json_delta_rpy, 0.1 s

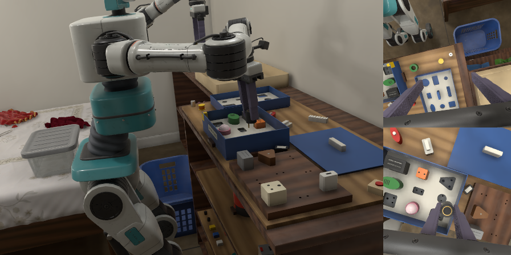R 426 -143 138, 10 2 -99, 25 -97 0, 31. L 369 392 290, 0 0 -100, 0 100 0, 128. Base. Camera 132 -1187 510, 10 93 -35, 99 -14 -10

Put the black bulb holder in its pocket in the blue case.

{"right": {"position": {"x": 1.4, "y": 5.3, "z": -15.2}, "rotation": {"roll": 0.1, "pitch": 0.3, "yaw": -2.5}, "grip": 0.00}}
